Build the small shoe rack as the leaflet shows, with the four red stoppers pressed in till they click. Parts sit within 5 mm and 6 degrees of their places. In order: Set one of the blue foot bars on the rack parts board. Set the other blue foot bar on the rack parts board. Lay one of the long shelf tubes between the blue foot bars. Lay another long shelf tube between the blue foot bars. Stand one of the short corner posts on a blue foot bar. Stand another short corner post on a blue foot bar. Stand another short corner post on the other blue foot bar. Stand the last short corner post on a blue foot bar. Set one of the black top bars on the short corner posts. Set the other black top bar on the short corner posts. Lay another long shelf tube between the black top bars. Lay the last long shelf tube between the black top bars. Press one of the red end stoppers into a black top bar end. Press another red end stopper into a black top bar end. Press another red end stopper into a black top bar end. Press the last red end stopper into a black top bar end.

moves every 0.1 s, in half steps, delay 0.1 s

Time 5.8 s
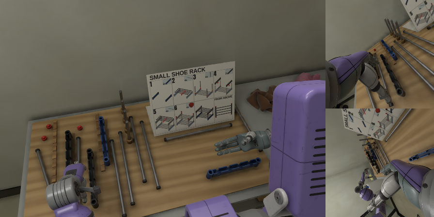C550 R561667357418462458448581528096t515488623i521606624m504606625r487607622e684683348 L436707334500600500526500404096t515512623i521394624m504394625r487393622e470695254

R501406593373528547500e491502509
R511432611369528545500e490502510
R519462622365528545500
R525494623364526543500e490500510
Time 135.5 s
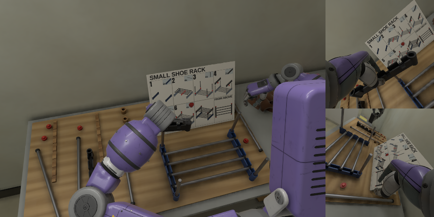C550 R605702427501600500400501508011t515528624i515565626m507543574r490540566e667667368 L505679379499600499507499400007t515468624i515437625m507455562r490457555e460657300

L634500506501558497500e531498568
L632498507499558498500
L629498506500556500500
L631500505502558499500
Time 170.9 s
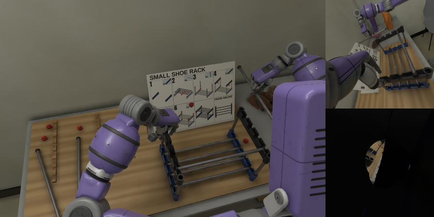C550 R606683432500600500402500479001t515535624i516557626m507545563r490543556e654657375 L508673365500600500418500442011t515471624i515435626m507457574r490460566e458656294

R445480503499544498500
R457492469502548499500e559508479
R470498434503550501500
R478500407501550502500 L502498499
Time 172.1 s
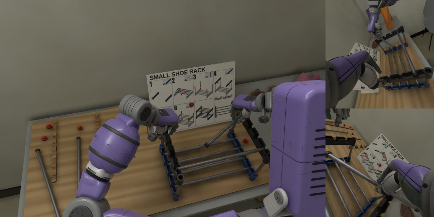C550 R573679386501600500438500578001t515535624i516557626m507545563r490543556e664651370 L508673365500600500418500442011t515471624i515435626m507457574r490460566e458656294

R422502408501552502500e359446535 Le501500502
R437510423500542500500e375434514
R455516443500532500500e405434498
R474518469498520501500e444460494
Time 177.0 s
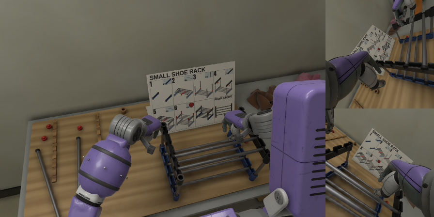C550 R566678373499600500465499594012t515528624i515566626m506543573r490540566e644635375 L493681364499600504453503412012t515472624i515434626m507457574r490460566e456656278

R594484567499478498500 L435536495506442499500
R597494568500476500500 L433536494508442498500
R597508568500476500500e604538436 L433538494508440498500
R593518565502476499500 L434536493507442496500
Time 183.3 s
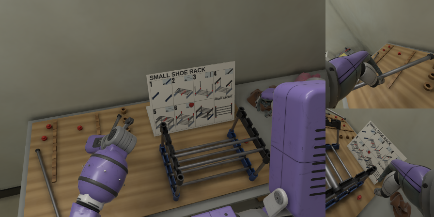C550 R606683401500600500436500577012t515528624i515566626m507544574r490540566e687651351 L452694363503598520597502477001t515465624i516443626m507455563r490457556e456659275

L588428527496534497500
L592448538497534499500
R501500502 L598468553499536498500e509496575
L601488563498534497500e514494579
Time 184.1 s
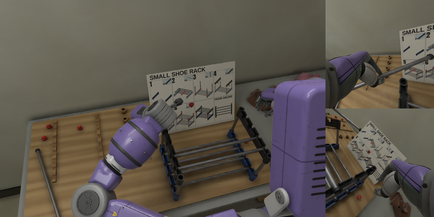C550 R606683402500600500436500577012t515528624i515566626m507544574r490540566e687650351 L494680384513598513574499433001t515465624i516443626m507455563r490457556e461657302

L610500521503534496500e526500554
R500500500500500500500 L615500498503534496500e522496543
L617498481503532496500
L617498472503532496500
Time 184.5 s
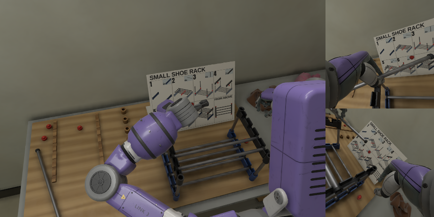C550 R606683402500600500435500576012t515528624i515566626m507544574r490540566e687651351 L518680387518598510556499417001t515465624i516443626m507455563r490457556e466658315

L618502469504534495500
R500500500 L617502467503534494500
L604508472502528495500e535500542
L581516478503522496500
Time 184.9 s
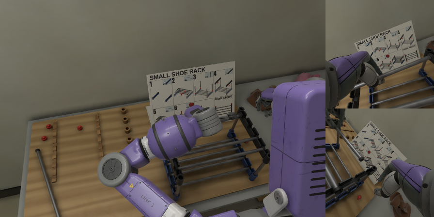C550 R606683402500600500435500576012t515528624i515566626m507544574r490540566e687651351 L542680380523597508535499406001t515465624i516443626m507455563r490457556e473659325

L554520486501516497500
L527518492
L508514498
L502506499502502499500
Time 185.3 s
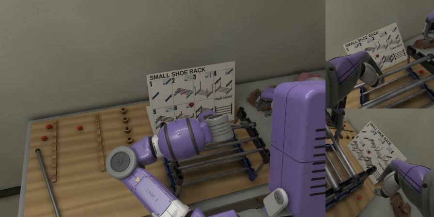C550 R606683402500600500435500576012t515528624i515566626m507544574r490540566e687651351 L552684377524597506526499404001t515465624i516443626m507455563r490457556e478660330

hold
L500498500500500500500
hold
L500500500
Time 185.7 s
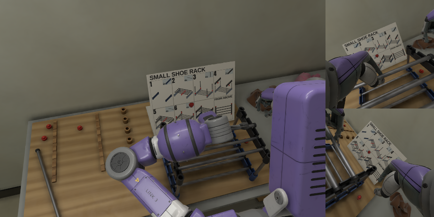C550 R606682402500600500435500576012t515528624i515566626m507544574r490540566e687651351 L552684377525597506526500403001t515465624i516443626m507455563r490457556e477661330

Lt503484494r500502501
hold
hold
Lr500502501
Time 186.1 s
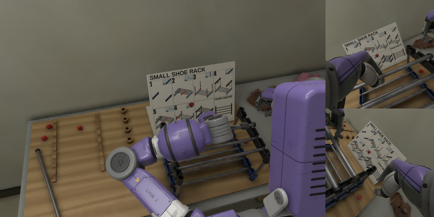C550 R606682402500600500435500576012t515528624i515566626m507544574r490540566e687651351 L552684377525597506526500403001t515465624i516443626m507455563r490459557e477661330

hold
Lr500502501
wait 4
L498502501
L497508502500498500500
L497514502
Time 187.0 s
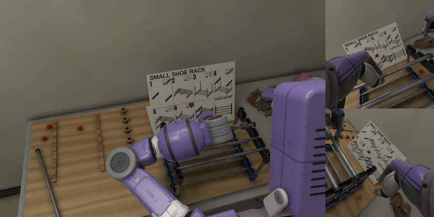C550 R606682402500600500435500576012t515528624i515566626m507544574r490540566e687651351 L552685378525597506526500403001t516465624i516443626m507455563r490461558e477661330

L498520501500498500500
L500524500
L500524500
L500520500
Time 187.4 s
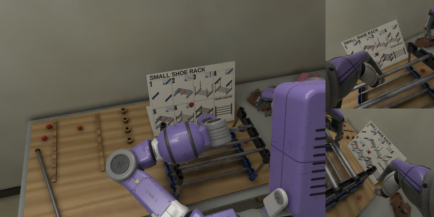C550 R606682402500600500435500576012t515528624i515566626m507544574r490540566e687651351 L552688378525597507527500404001t516465624i516443626m507455563r490461558e477663329

L500514500
hold
hold
hold
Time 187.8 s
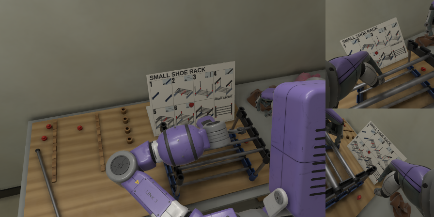C550 R606682402500600500435500576012t515528624i515566626m507544574r490540566e687651351 L552691378525597507527500404001t516465624i516443626m507455563r490461558e477665329

Lt501492497i501509497
Lt500499500i500501500
Lt500501500i500499500
Lt500501500i500498500
Lt500502500i500498500
Lt500502500i499498500
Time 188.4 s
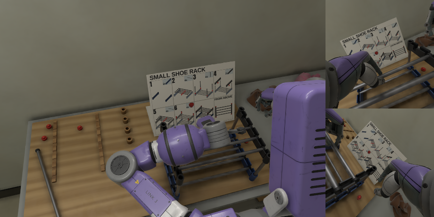C550 R606682402500600500435500576012t515528624i515566626m507544574r490540566e687651351 L552691378525597507527500404004t515467624i516441626m507455563r490461558e477665329

Lt500506500i499493500m500501504r500500503
Lt500504500r500500505
Lt500503500m499501508
Lr500499504
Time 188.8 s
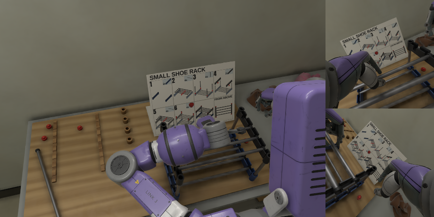C550 R606682402500600500435500576012t515528624i515566626m507544574r490540566e687651351 L552691378525597507527500404011t515472624i515435626m507456566r490461561e477665329

Lm500499504r500499503
Li500501499m500500502
L500496500m500500502
L498488501m500500502
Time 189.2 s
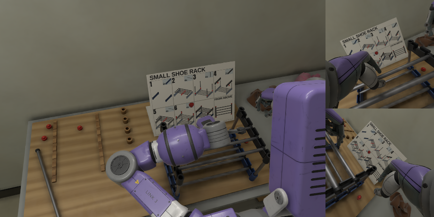C550 R606682402500600500435500576012t515528624i515566626m507544574r490540566e687651351 L552691378525597507527500404013t515472624i515433626m507456572r490460565e477665329

L487478498500496500500m500500502
L468468492498490501500
L439464488497482502500
L411466483497476504500e458472448
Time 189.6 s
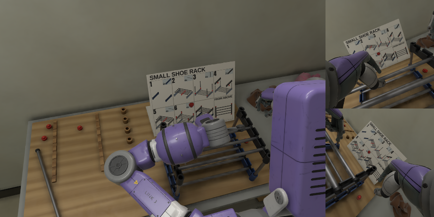C550 R606683402500600500435500576012t515528624i515566626m507544574r490540566e687651351 L549687377524597507530499405012t515472624i515434625m507457574r490460565e476663328

L387472478496470505500e447474429
L376474475496466505500e453478423
L375478480496464505500e456486421
L375482489496464505500e466486427
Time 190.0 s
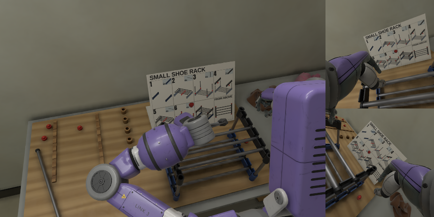C550 R606683402500600500435500576012t515528624i515566626m507544574r490540566e687651351 L530681374521597509547498412012t515472624i515434625m507457574r490460565e466658314

L373488502496464505500
L375494514496466505500
L374496524497464504500
L373498531498464505500
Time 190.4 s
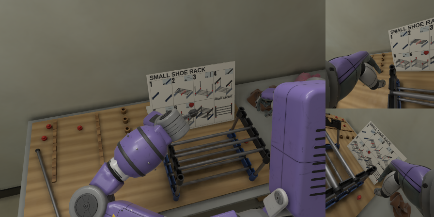C550 R606682402500600500435500576012t515528624i515566626m507544574r490540566e687651351 L500678373515598511570497429012t515472624i515434625m507457574r490460565e460657300

L376502528498464505500
L378502519500464504500e496496484
L379500501500464504500
L383500475500464504500
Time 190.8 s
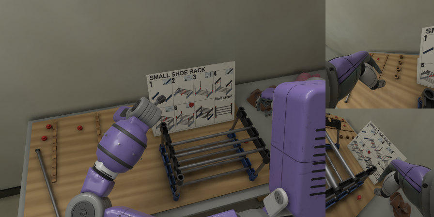C550 R606682402500600500435500576012t515528624i515566626m507544574r490540566e687651351 L473678378510599513586498450012t515472624i515434625m507457574r490460565e458657296

L392502450502464503500
L396500432503464505500
L397500425502464503500
L399506425502464503500
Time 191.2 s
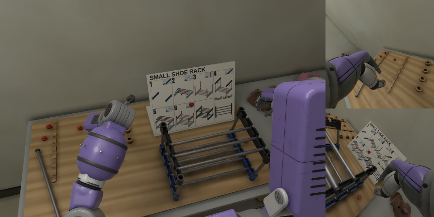C550 R606683402500600500435500576012t515528624i515566626m507544574r490540566e687651351 L449678369504599515597501474012t515472624i515434625m507457574r490460565e456656285

L400520432504464503500
L404540446504464503500
L407562460504464503500
L410582474504464503500
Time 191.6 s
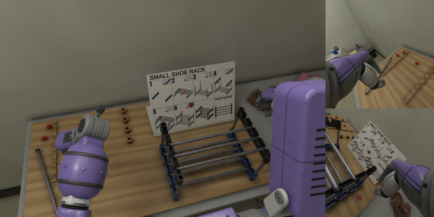C550 R606682402500600500435500576012t515528624i515566626m507544574r490540566e687651351 L428682355498598518600502500012t515472624i515434625m507457574r490460565e456656274

L411594480505464502500
L415596483505464502500
L416598485505464502500e500516525
L416598485507466501500
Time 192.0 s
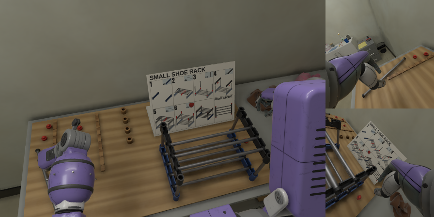C550 R606682402500600500435500576012t515528624i515566626m507544574r490540566e687651351 L411698350493598519597502523012t515472624i515434625m507457574r490460565e456660274

L423590488507470501500
L437584489505474502500
L456570495504480503500
L478546498
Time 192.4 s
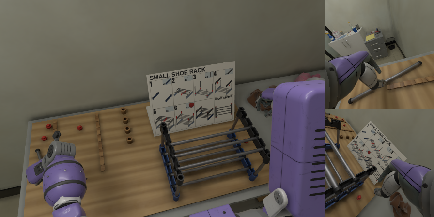C550 R606682402500600500435500576012t515528624i515566626m507544574r490540566e687651351 L392720347488597521588500548012t515472624i515434625m507457574r490460565e456665282

L491526500501496502500
hold
L501502502
hold
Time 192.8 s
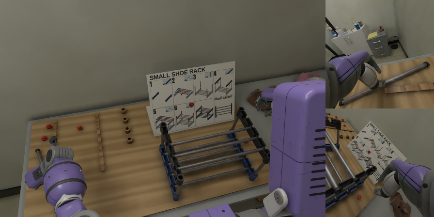C550 R606682402500600500435500576012t515528624i515566626m507544574r490540566e687651351 L388726346486597522585500552012t515472624i515434625m507457574r490460565e457667286

hold
L501508502
L504516503
L507528505502500499500
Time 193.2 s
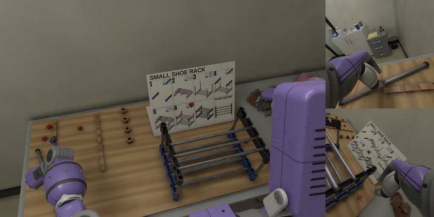C550 R606682402500600500435500576012t515528624i515566626m507544574r490540566e687651351 L389727346486597522585501552012t515472624i515434625m507457574r490460565e457668286

L507536505
L506534503
L505528504
L507518505
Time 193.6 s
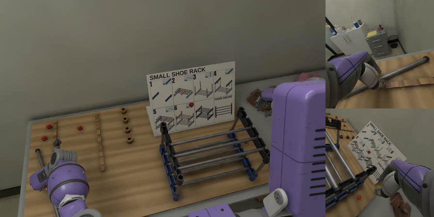C550 R606682402500600500435500576012t515528624i515566626m507544574r490540566e687651351 L390733347487597522585500552012t515472624i515434625m507457574r490460565e458670287

L511512508
L514512508
L515514510t499505501
L511514508
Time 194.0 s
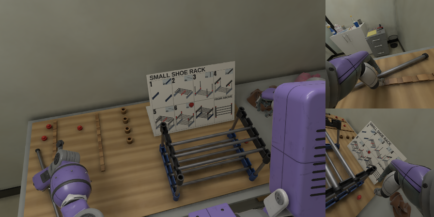C550 R606682401500600500435500576012t515528624i515566626m507544574r490540566e687651351 L392735348486596523585500552006t516467623i515433625m507457574r490460565e458671287

L509516509t498511503
Lt498513503
Lt497516504
Lt497518504
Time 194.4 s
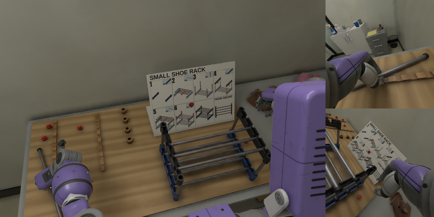C550 R606682401500600500435500576012t515528624i515566626m507544574r490540566e687651351 L393735349486596523585500552003t517463622i515433625m507457574r490460565e458671288

Lt497520504
Lt496522504
L506518506t496523504
L506522506t496524504
L507526508496502497500t496525504
L505530509t495527503
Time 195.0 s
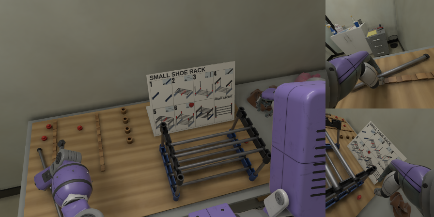C550 R606682401500600500435500576012t515528624i515566626m507544574r490540566e687651351 L392735349486596523585500553005t516465623i515433625m507457574r490460565e458671287

Lt495528503
L508532510t495529502
Lt495530502
Lt494531502
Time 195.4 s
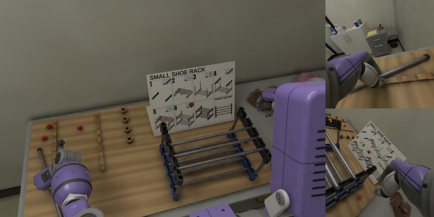C550 R606682401500600500435500576012t515528624i515566626m507544574r490540566e687651351 L392735348486596523585500553007t517468623i515433625m507457574r490460565e458671288

Lt496516503i500501500
Lt498505502i500504500
Lt498502501
Lt499503502i500504500
Li500499500
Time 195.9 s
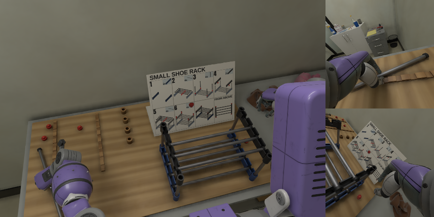C550 R606682401500600500435500576012t515528624i515566626m507544574r490540566e687651351 L393735349487596523585499552002t516463622i515435625m507457574r490460565e458671288

Lt499504503
Lt499504503
Lt499503502i500501500
Lt499502502
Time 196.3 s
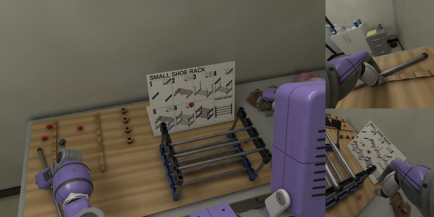C550 R606682401500600500435500576012t515528624i515566626m507544574r490540566e687651351 L393735349487597523585500552001t516461622i515433626m506457574r490460565e458671288

Lt499502502
Lt499502502
Lt499501502
Lt499500501
Lt499500501
Lt499499501
hold
Lt499502500i500505499
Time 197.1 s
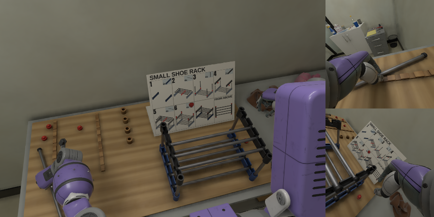C550 R606682401500600500435500576012t515528624i515566626m507544574r490540566e687651351 L394735350487596523585499552000t516458624i515432626m506457574r490460565e458671288

Lt500497498i501510498m500500499r500499499
Lm500500497r500499498
Lr500500497
Lm500500497r500500497
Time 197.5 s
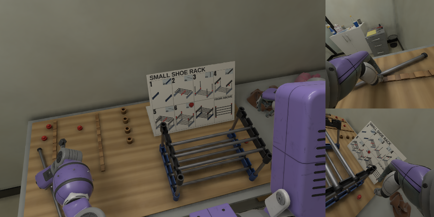C550 R606682401500600500435500576012t515528624i515566626m507544574r490540566e687651351 L393735349487596523585500552000t516459623i515434626m507456572r490459564e458671288

Lt500495499m500500497
Lr500499499
hold
hold
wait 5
